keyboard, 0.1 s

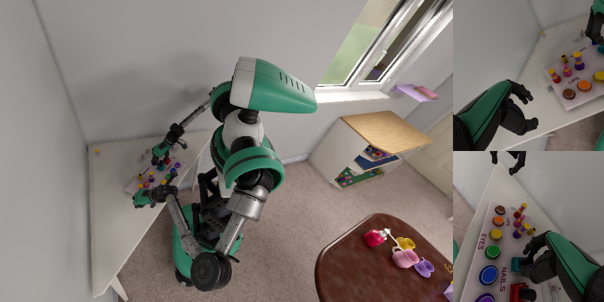R -163 948 767, 0 100 1, -73 1 -68, 22, tips 15 28 124, 24 65 125, 6 66 126, -10 40 63, -22 40 56. L -166 897 477, 0 100 0, 96 0 -27, 38, tips 15 -21 125, 24 -73 126, 6 -73 126, -10 -40 66, -21 -39 60. Base. Camera 1019, 16 70 70, 97 -23 0

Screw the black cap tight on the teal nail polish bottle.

R> a1 w1 q8 ring 0 1 0
